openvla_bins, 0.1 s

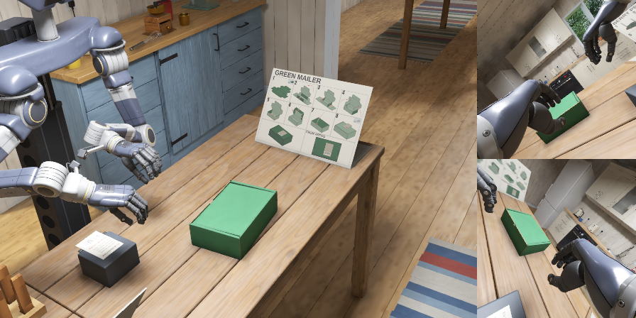R -271 154 1304, 39 77 51, 91 -41 -8, 21, tips 15 29 124, 21 64 126, 4 65 125, -13 65 121, -28 67 109. L -272 55 1493, 57 82 6, -59 36 72, 31, tips 14 -24 125, 21 -70 125, 4 -70 125, -12 -71 122, -28 -73 109. Base. Camera 959, -6 -86 -50

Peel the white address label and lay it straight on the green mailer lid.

128 128 128 128 128 128 56 128 128 128 128 128 128 128 128 128 128 128 128 128 128 128 128 128 128 128 128 128 83 128 128 128 128 128 128 128 128 128 128 128 128 128 128 128 114 109 129
